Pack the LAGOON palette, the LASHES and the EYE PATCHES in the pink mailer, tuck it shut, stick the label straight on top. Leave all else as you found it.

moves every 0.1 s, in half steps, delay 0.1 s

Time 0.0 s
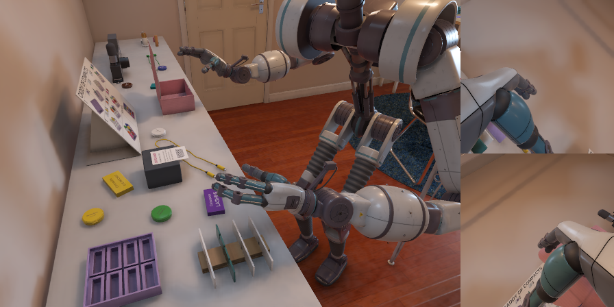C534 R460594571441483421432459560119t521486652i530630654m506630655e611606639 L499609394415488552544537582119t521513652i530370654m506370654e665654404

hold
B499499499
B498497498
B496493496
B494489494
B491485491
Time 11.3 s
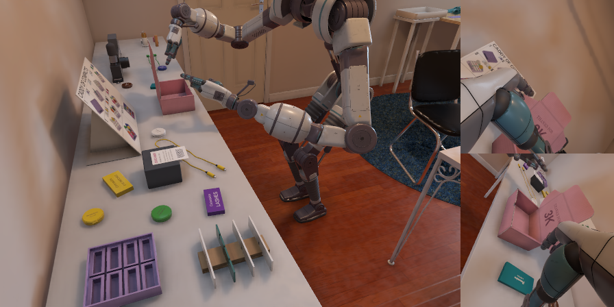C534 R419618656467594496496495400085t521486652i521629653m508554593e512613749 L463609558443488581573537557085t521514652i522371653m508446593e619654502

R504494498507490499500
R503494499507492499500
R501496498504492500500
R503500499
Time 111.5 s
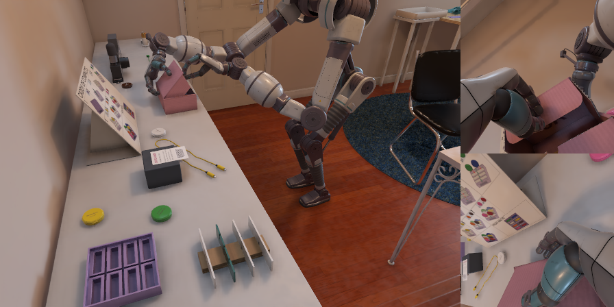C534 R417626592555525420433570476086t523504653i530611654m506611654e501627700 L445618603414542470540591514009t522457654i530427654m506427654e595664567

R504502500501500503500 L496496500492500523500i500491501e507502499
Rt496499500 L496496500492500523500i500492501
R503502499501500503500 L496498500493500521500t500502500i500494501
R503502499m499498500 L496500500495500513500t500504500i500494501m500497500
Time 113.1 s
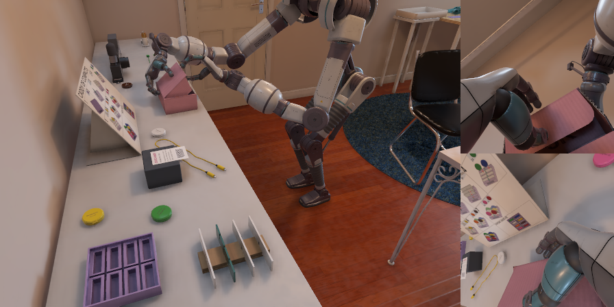C534 R419627592554528421428565474086t520504653i530611654m506611654e502629701 L445615603407518467517598506043t521476653i530413655m506412654e596664566

Lt501495500
Rm499500500
Rt498501500 Lt501495500
R503502499500498504500t500501500i500499500 L498500499501500498500t500498500i500498500m500498500
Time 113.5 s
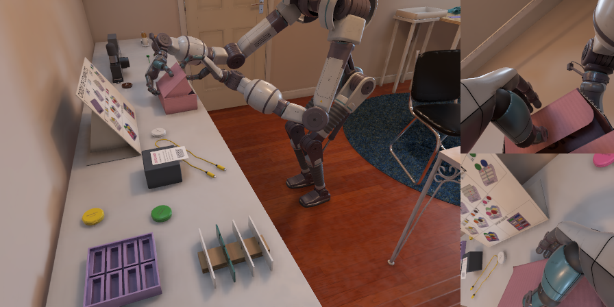C534 R419627592554528421428565474086t520504653i530611654m506611654e502629701 L445615603407517467516598506040t522473653i530413655m506412654e596664566

R504504500499498511500t501506500i500496500m500498500 L497504498502500492500
R506508501498498515500t501511500i500492500m500496500 L495508497503500486500t500501500i500497500m500497500
R506508501498498515500t500515500i500491500m500495500 L493510496504500484500t500502499
R504508500498498515500t499516500i500491501m500494500 L493510496506500485500
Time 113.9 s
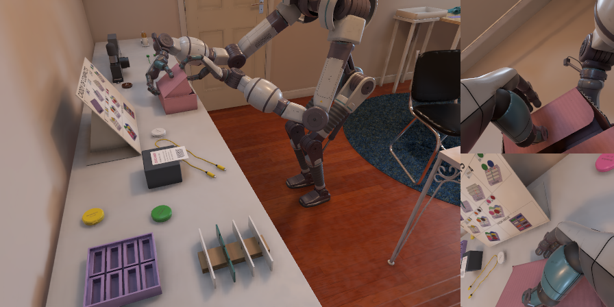C534 R419627593553532421423558472073t524513653i529604654m506610654e504631703 L444617603409526468525597508043t522473653i530410655m506409655e596665568

R504508500499498518500t498506500i500497501m500496500 L494510499505500487500t499504499i500497500m500497500
R504510500499498518500t498505499i500495499m500490499 L494510499505498487500t499503500i500498500m500498500
R506508501497498517500t497502499i500496499 L495508497505498487500t499505500i500496500m500496500
R504508500497498514500t497501500 L495508497504500489500t499504500
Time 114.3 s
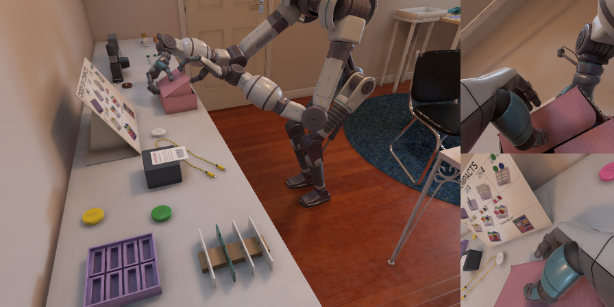C534 R420629593550537421417548470060t525520653i529596654m506605654e506633704 L443619603412537468534593513052t522479653i530407655m505407655e595665570

Rt497499500i500501500m500494500
R503504499501500503500t497498500
Rt497497500i500502500m499496500 Lt500499500
Ri500502500 Lt500498501
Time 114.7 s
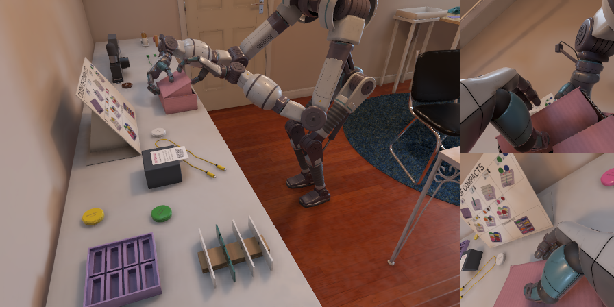C534 R420629593548538421416545470061t524519653i529597654m506603655e507634705 L443620603413539469537592514058t521483653i530405655m505405655e595665569

Rt497497500
R504504500500500504500m500497500e503502511 L500500500500500500500t500496500
R506506501499498511500t497497500 L502502501
R508506502498498512500i500501500 L502502501500500500500t500496500
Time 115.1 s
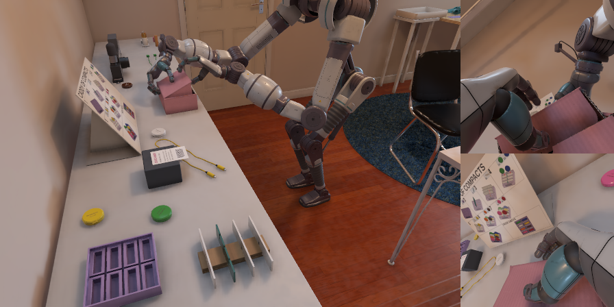C534 R420629593547540421414541469062t525518653i529599654m506603655e507635706 L443620603414540469537592514057t521483653i530405655m505405655e595665570

R508508502498498512500 L503502502499500497500t500495500
R509508500498500515500t495496500i500502501m500499500 L511498504500500496500
R509510500497500517500t495493500i500506501m500503500 L523494508502500497500t501494500
R511510501498500515500t495490500i500508500m500506500 L531492511503500495500t501493500
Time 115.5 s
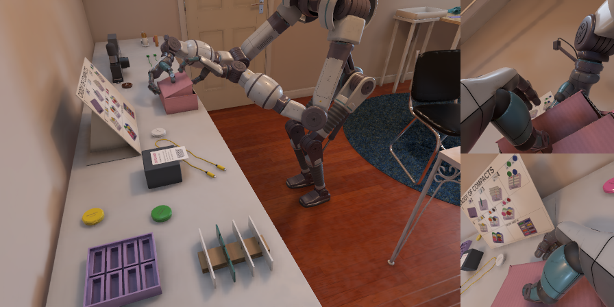C534 R421630593544542421411532468064t527518653i529602655m506603655e510637708 L446621604415543469540590514057t521482654i530405655m505405655e596666570

R509510500498500515500t495489500m500506500 L533490512501500494500t501496500i500502500m500501500e510502494
R508510502496500516500t494490500 L531488511501500494500t500496499i500503499m500502499
R506508501495498518500t494494500 L531484511501500494500t500499500i500501500m500502500
R506508501495498518500t494496499i500501500 L532480513503500495500
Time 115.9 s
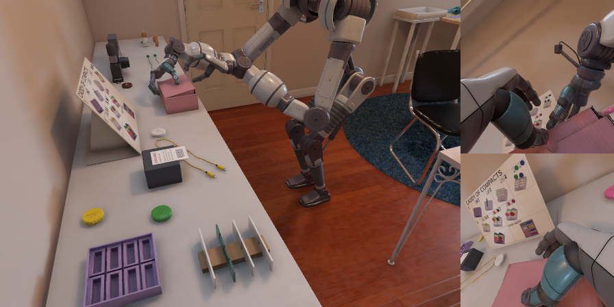C534 R423632593539545420408522467082t523506654i530608655m506608655e514641710 L453618606417547470544588516050t522477653i530407654m506406654e599666569

R506508501496500516500 L533480512504500493500i500500501
R502510501498500512500t496499499 L534478496i500501500
R498510499499500506500 L539470476t500495499i500504499m500502499e514494471
R495514497t496501500 L541470464t500499500i500502500m500501500
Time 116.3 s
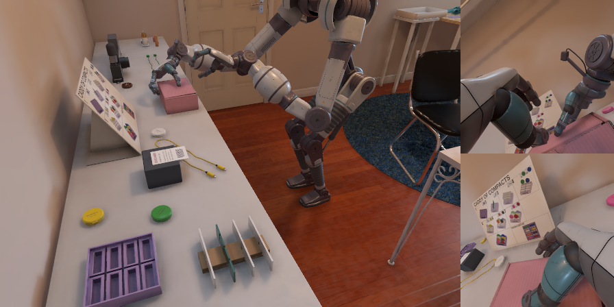C534 R423633594536546419407514467084t522504653i530608655m506608655e516643711 L460613605418550471547587517048t522476653i530408655m506407654e601666568

R495514497t496502500 L539470464t500497500i500504500m500504500
R497510498t496504500 L527480476t500494499i500504499m500502500
Lt499500500i500501500m500501500
Rt496507500 Lt500501500i500499500
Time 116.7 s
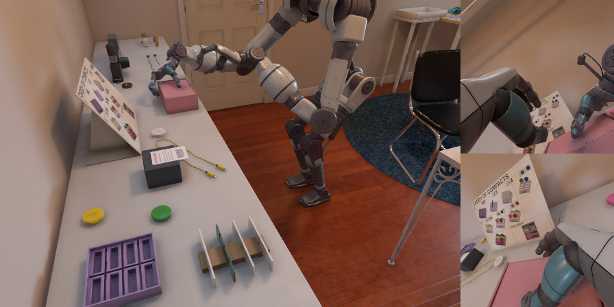C534 R423634593536546419407514466085t522502653i530608655m506608655e516643710 L466609600418550471547587517040t521471653i530412654m506410654e605665563

Rt495507500 Lt501493499i500505500m500503500
Rt495508500 L498500496t500499500i500501500m500501500
R493490496t495509500 L498502462500500496500t500498500i500503500m500504500e505488466
R487468495t495510500 L500502419502500492500t499498500i500504500m500505500e514476430
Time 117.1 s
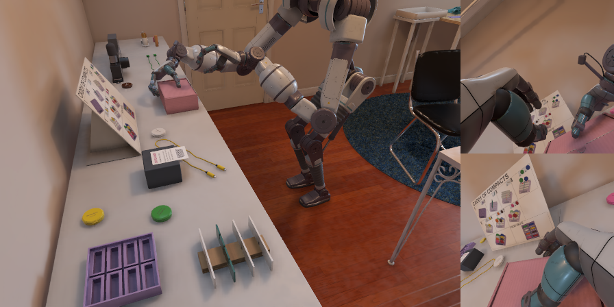C534 R422633593536546419407515466082t521506653i530608655m506608655e515643710 L466609598419551471548586517036t522470653i530414654m506412654e605665560

R483456497501498507500t496508500 L502502391503500490500t500497500i500504500e523464410
R486454504503492511500t502499501 L504502387504502489500t500497500i500504500m500505500e528460406
R492460518506486517500t504496500 L505500390504502489500t500497500e532454408
R494468531508480523500 L504500392504500489500i500502500m500501500e532450410
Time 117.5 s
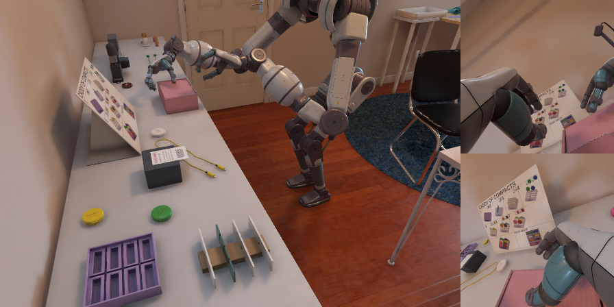C534 R419625594537550422408508462078t520510653i530609655m506608655e510638710 L467610575423557473554582519027t522466653i530419654m506418654e611657541

R494474536509476528500 L504502392501500489500t500501500i500500501m500501500e533446413
R494474536509474528500 L502504391501500489500t500501500i500499500m501500500e536444417
R496474535509474528500 L503502389504500489500t500493499i500505499m500503500e536440419
R495472536509476528500 L504500387504500489500t500501500i500500499m500501500e539434423
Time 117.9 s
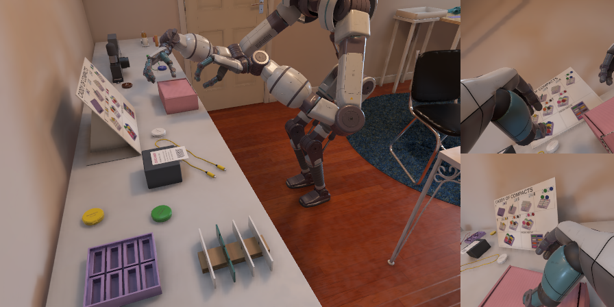C534 R418620602538563432416493446080t521508653i530609655m506608655e505632715 L468611552427564475561577520024t522465653i530420654m506419654e618645524

R498474536510476526500 L505502390503500490500t500501500i500501500e540432426
R496474535510474526500 L504502392503500490500t500502501i500498501m500499500
R496476535509474528500 L502502391504500489500
R496474535509476528500 L503500389504500489500i500499500
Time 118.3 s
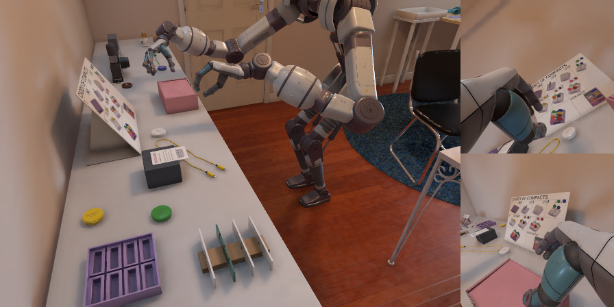C534 R417615610535575444430481431080t521508653i530609655m506608655e501626719 L469612529432570477566572522025t521465653i530420655m506420654e627630509

R499476534512476527500 L503502389504502489500e535420442
R500478532512474527500t500503500i500499500m500499500 L505502390503502490500e533416445
R499480530509474528500t500506500i500495500m500495500 L503500389503500490500e528418451
R498484529509476528500t500509500i500492500m500492500 L503502389504500489500e525420456
